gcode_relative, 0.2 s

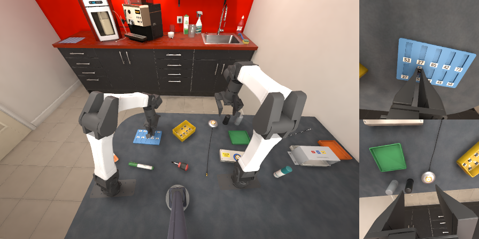R 360 -289 982, 11 -1 -99, -1 100 -1, 75. L 344 140 840, 0 0 -100, 13 99 0, 9. Camera -82 -4 1462, 65 -4 -75, -5 -100 0

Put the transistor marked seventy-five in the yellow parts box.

T2 G91 G1 X0.0 Y0.0 Z0.0 A0.0 B0.0 C0.0 S5.2
